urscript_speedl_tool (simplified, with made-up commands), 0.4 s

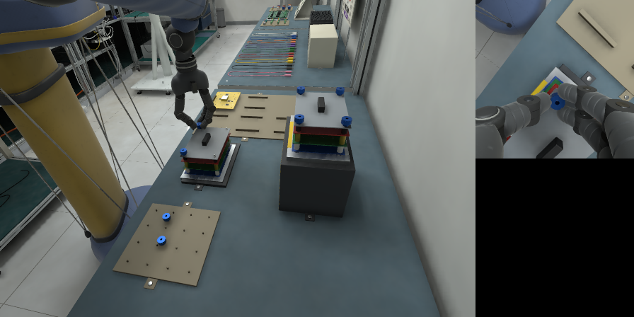R -163 432 745, 0 100 0, 90 0 43, 6, tips 0 -16 176, 15 13 178, -15 14 178. Base. Camera 538, -4 62 78, 100 7 0

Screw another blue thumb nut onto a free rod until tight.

speedl(in_tool([0.004, 0.000, 0.000, -0.01, -0.01, 0.78]), a=5)
rq_move(232)
set_thumb([0.000, -0.018, 0.003])
set_index([0.000, 0.011, 0.002])
set_middle([0.000, 0.014, 0.002])
set_base([0.000, 0.000, 0.000])
